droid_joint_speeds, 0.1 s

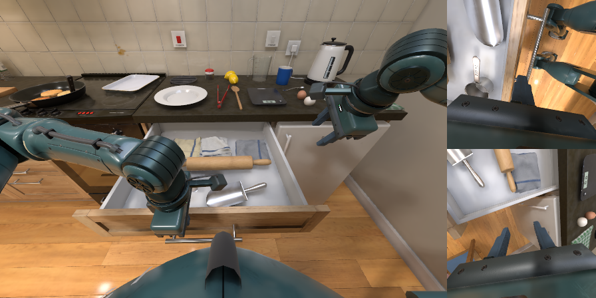R joints 98 66 -76 125 81 -91 -32, 444 -261 242, 47 0 -88, 88 -1 47, 50. L joints 91 34 -88 140 89 -92 17, 267 91 116, 7 0 -100, -100 0 -7, 0. Torso joints 297. Base. Head 0 41. Camera 113 0 473, 75 0 -66, 0 -100 0

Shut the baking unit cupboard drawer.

[0.00, 0.00, 0.00, 0.00, 0.00, 0.00, 0.00, 0.54, -0.10, -0.02, -0.14, 0.03, -0.25, 0.04, 0.05, 1.00, 0.000, 0.000, 0.000, 0.00, 0.00, 0.00]
